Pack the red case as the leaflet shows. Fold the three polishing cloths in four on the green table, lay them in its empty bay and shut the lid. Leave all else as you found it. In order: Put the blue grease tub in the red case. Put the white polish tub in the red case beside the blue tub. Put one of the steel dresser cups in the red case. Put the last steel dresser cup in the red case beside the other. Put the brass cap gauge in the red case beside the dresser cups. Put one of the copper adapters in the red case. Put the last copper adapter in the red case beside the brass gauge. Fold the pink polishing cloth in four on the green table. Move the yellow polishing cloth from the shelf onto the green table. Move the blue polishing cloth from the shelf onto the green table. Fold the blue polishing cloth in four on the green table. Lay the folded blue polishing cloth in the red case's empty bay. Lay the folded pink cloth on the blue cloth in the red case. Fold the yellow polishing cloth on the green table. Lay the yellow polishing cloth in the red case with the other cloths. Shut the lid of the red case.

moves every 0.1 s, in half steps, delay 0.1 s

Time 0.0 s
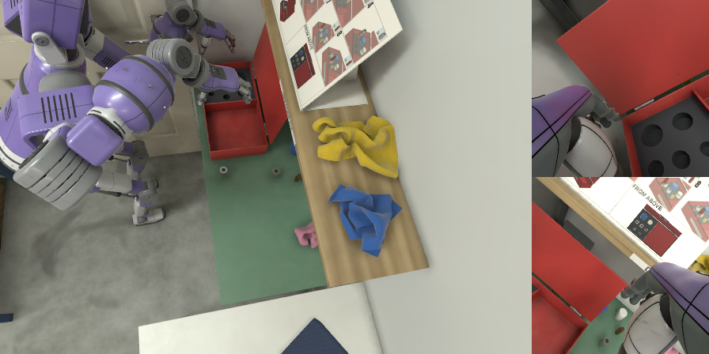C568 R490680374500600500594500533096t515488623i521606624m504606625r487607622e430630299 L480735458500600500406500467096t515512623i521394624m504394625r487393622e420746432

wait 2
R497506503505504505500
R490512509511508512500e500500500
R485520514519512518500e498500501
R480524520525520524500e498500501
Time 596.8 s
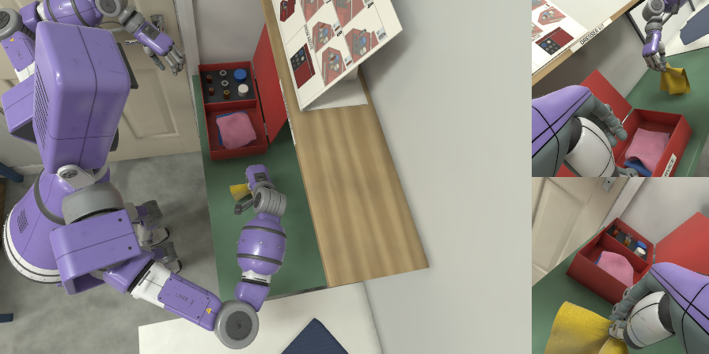C568 R514745338499600509483491598000t518547623i523556626m506549625r487547622e503699239 L446712419522597490412524541035t515478624i521428626m504428626r487427621e346691424

hold
hold
hold
hold
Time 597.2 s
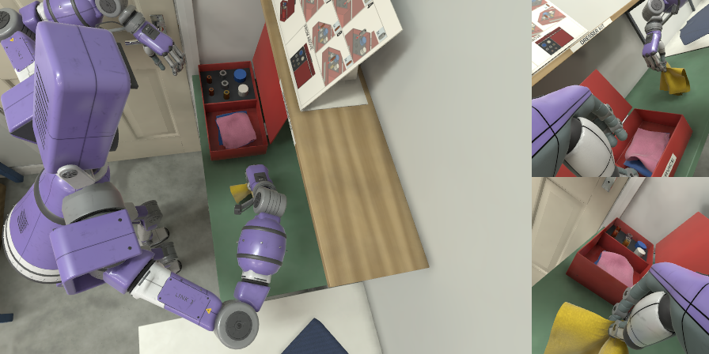C568 R514745338499600509483491598000t518547623i523556626m506549625r487547622e503699239 L446712419522597490412524541035t515478624i521428626m504428626r487427621e346691424

hold
hold
hold
hold
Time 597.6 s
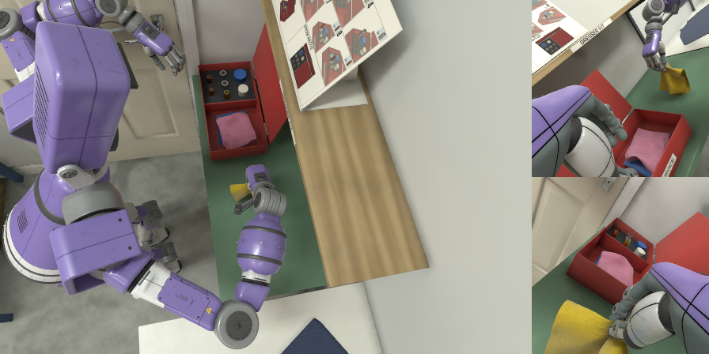C568 R514745338499600509483491598000t518547623i523556626m506549625r487547622e503699239 L446712419522597490412524541035t515478624i521428626m504428626r487427621e346691424

Le496492499
Le494478500
Re500500500 Le493468498
Le495466495
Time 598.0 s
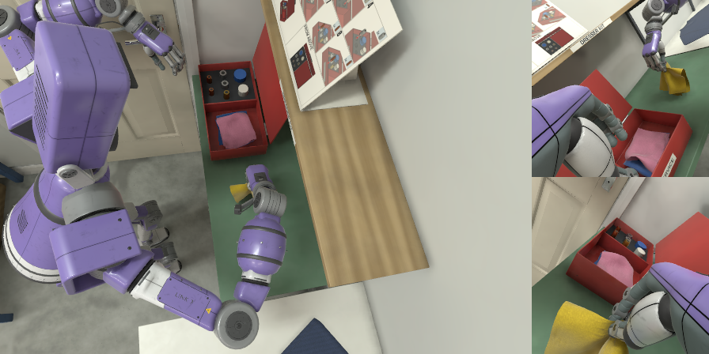C568 R514745338499600509483491598000t518547623i523556626m506549625r487547622e503699239 L446713419522597489412524541035t515478624i521428626m504428626r487427621e345687423

Le497470497
Le495468495
Le492466494
Le497466495
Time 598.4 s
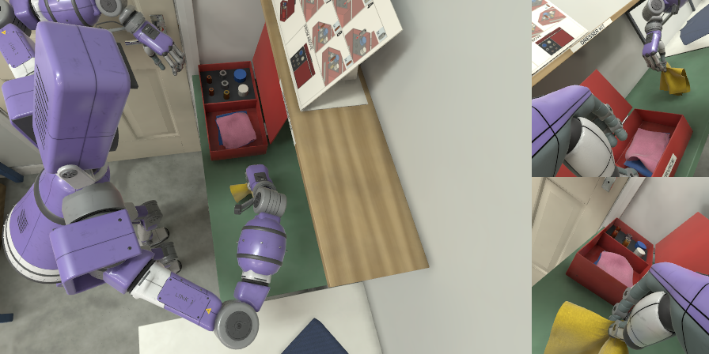C568 R514745338499600509483491598000t518547623i523556626m506549625r487547622e503699239 L446712419522597490412524541035t515478624i521428626m504428626r487427621e344680422

Le498464494
Le498464494
Le500462494
Le500458492
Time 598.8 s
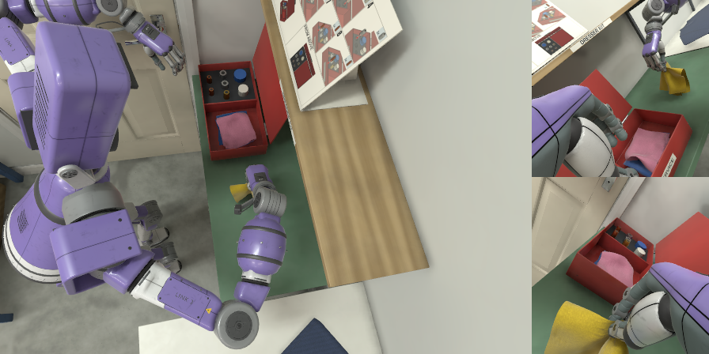C568 R514745338499600509483491598000t518547623i523556626m506549625r487547622e503699239 L446712419522597490412524541035t515478624i521428626m504428626r487427621e344672421

Le502458491
Le504456491
Le506454490
Le510454489
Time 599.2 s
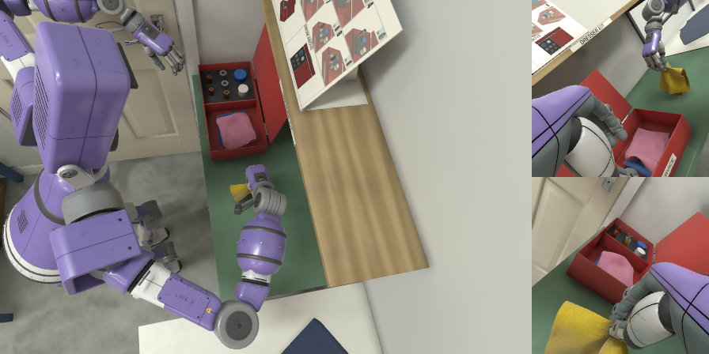C568 R514745338499600509483491598000t518547623i523556626m506549625r487547622e503699239 L446712419522597490412524541035t515478624i521428626m504428626r487427621e345663419

Le512454489
Le513454488
Le513454488
Le515456488
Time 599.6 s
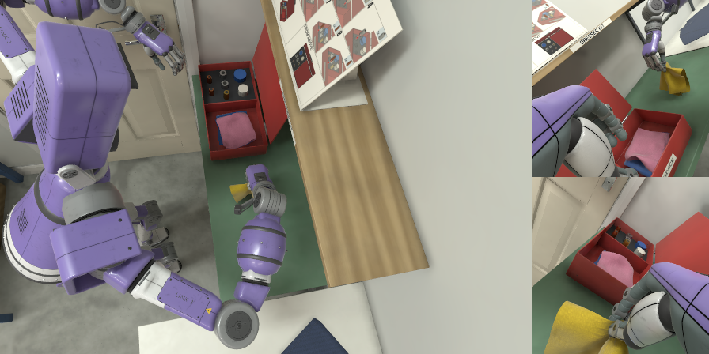C568 R514745338499600509483491598000t518547623i523556626m506549625r487547622e503699239 L446712419522597490412524541035t515478624i521428626m504428626r487427621e348653417

Le517456487
Le521456486
Le522460488
Le524460488
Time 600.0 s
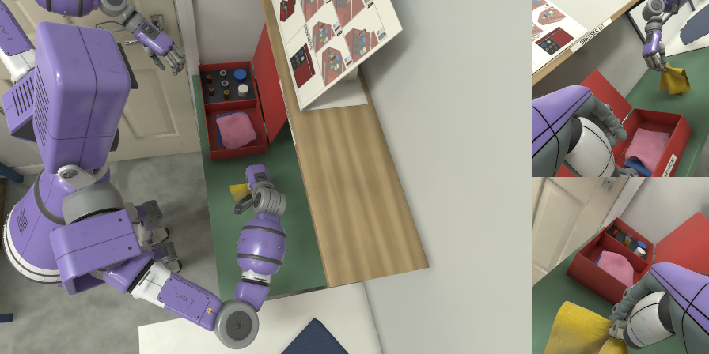C568 R514745338499600509483491598000t518547623i523556626m506549625r487547622e503699239 L446712419522597490412524541035t515478624i521428626m504428626r487427621e352643414

Le526462487
Le528462487
Le529464486
Le531464486
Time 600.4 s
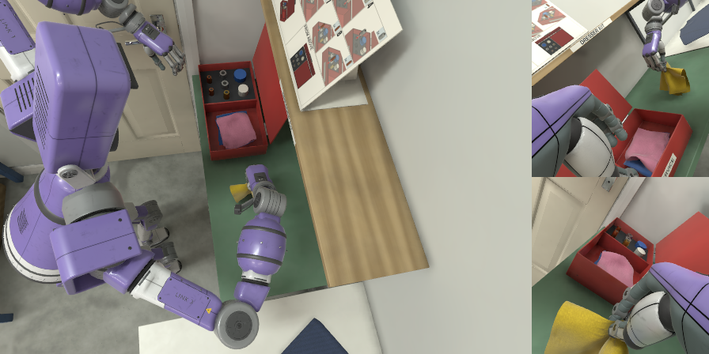C568 R514745338499600509483491598000t518547623i523556626m506549625r487547622e503699239 L446712419522597490412524541035t515478624i521428626m504428626r487427621e358635411

Le533464485
L504502499t500495500i500505500m500505500r500504500e529474492
L514510496501498502500t500490500i500511500m500511500r500510500e516496506
L528520495501494504500t501492499i500505499m500503499r500507500e514512521
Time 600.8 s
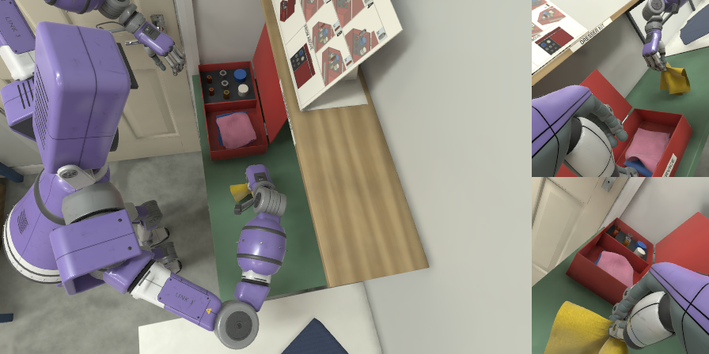C568 R514745338499600509483491598000t518547623i523556626m506549625r487547622e503699239 L447713419521597490412524541026t515474624i521433626m504433626r487432622e364630410

L544530493501492504500t500499500i500502500m500502500r500501500
L560538491502490506500t500497500i500503500m500504500r500503500
L568544491502488506500t501490498i500507499m500504499
L570544490503488505500t500501500i500502500m500502500r500501500
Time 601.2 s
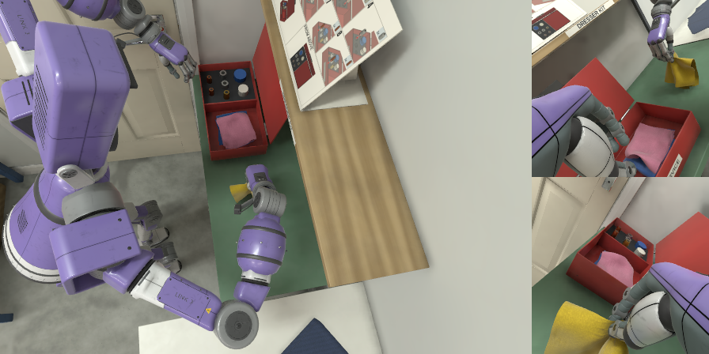C568 R514745338499600509483491598000t518547623i523556626m506549625r487547622e503699239 L459721417517598492408519535014t515467624i521439625m504438625r487437622e374633417

L569546488503488505500t500498500i500502500m500502500r500502500
L571546488503486505500t501488496i500507498m500505499r500501500
L570546490503486505500t500501500i500501500m500501500
L570546490503488505500t499504501i500497500
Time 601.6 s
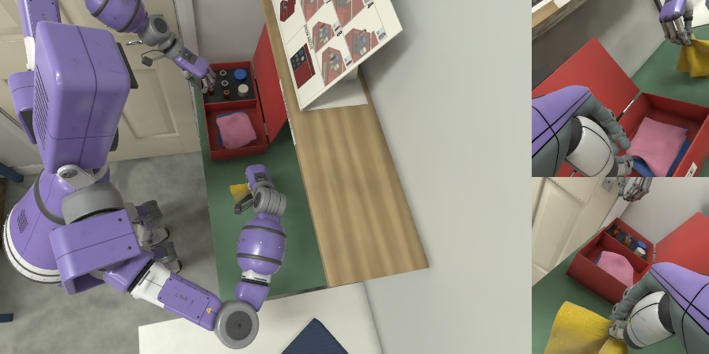C568 R514745338499600509483491598000t518547623i523556626m506549625r487547622e503699239 L474731414513599496404513526002t516460622i521444624m504441625r487438622e391637424

L562546490502488506500i500495501
L551546491502488506500
L541544491502490506500
L533544491501490504500
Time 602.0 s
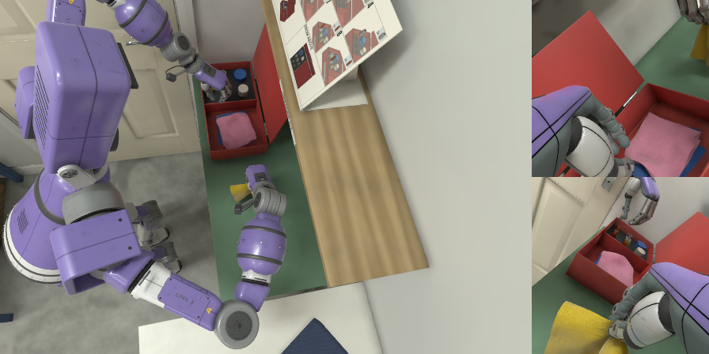C568 R514745338499600509483491598000t518547623i523556626m506549625r487547622e503699239 L486743412507600498402507518013t515467624i521439625m504439625r487438622e407643426

L529544491501488504500
L527544493501490504500
L527544493502490506500
L525544492502490506500
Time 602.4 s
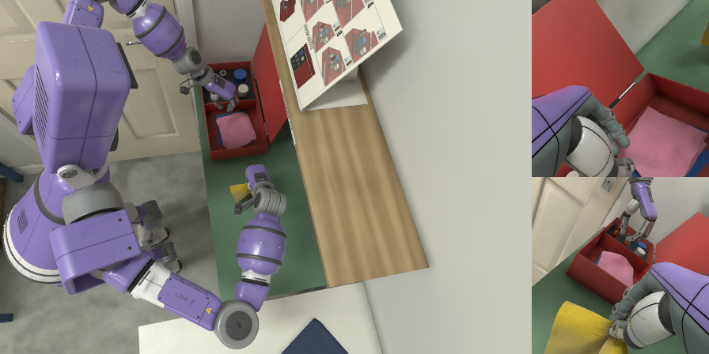C568 R514745338499600509483491598000t518547623i523556626m506549625r487547622e503699239 L491751410503600499401503511013t515467624i521439625m504439625r487438622e417650427

L525542492501490504500
L523536494501492504500
L517528494501494502500
L509516496501496502500
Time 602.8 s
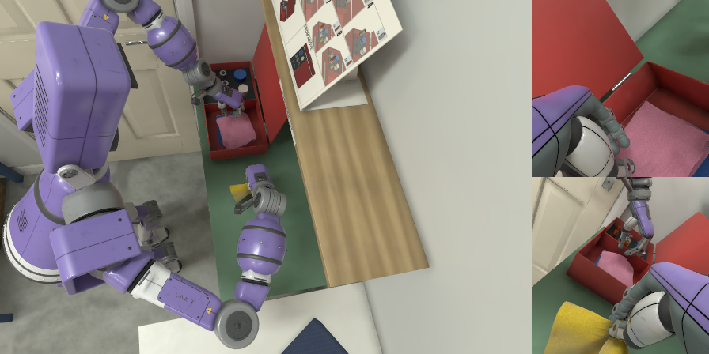C568 R514745338499600509483491598000t518547623i523556626m506549625r487547622e503699239 L496760408500600500400500505013t515467624i521439625m504439625r487438622e424655427

hold
Le495508505
L500500500
hold
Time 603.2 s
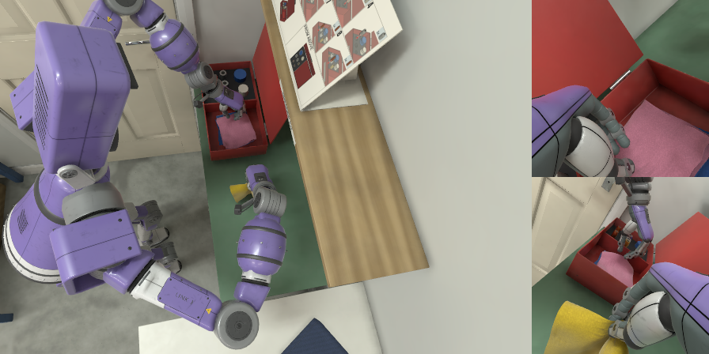C568 R514745338499600509483491598000t518547623i523556626m506549625r487547622e503699239 L496760409499600500400499504013t515467624i521439625m504439625r487438622e425657427

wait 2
L500502500
L500504500
L501508502
L501510502
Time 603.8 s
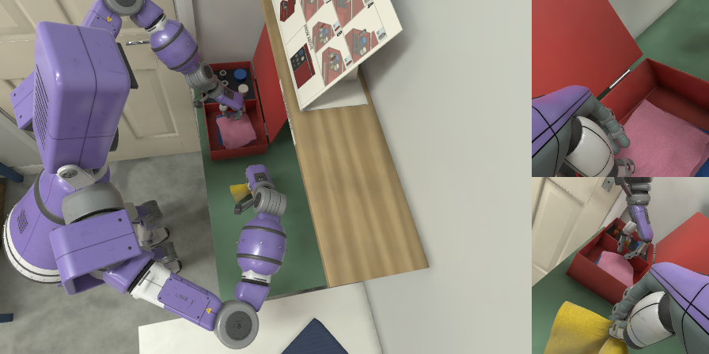C568 R514745338499600509483491598000t518547623i523556626m506549625r487547622e503699239 L496760409500600500400500504013t515467624i521439625m504439625r487438622e425658428

L500510500e494520510
L499510498e492518510
L500512500e498516507
L500512500e501512504
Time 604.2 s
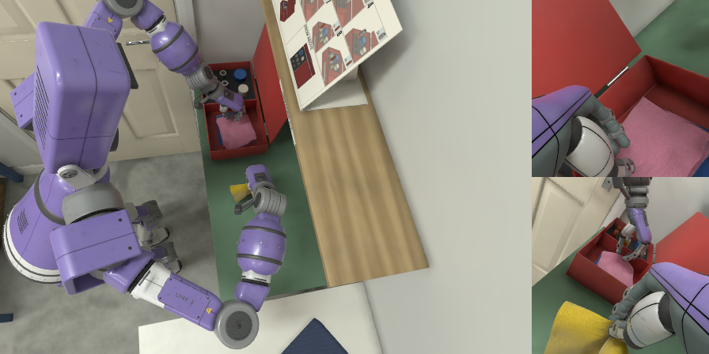C568 R514745338499600509483491598000t518547623i523556626m506549625r487547622e503699239 L496763409500600500400500504013t515467624i521439625m504439625r487438622e424661429

L500512500e501512504
L500510500e499512504
L500510500e499512504
L500510500501500498500e499514504
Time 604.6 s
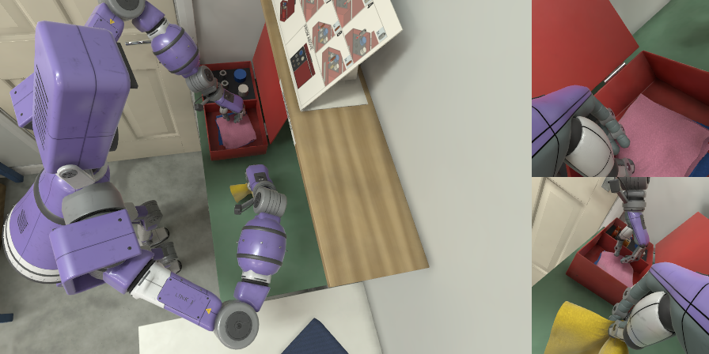C568 R514745338499600509483491598000t518547623i523556626m506549625r487547622e503699239 L496765409499600500400499504013t515467624i521439625m504439625r487438622e424663430

L500510500
L500512500500500500500
L501512502
L500512500
